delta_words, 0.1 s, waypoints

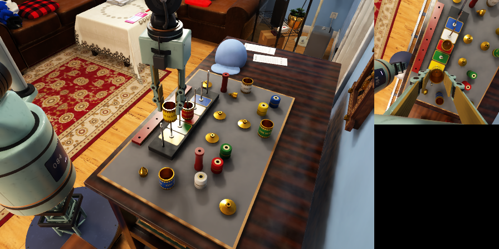R -54 519 604, 0 100 0, 97 0 -26, 46. Camera 707, 0 71 70, 100 0 0

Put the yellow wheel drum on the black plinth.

R down 35 tipaway 0 close 5
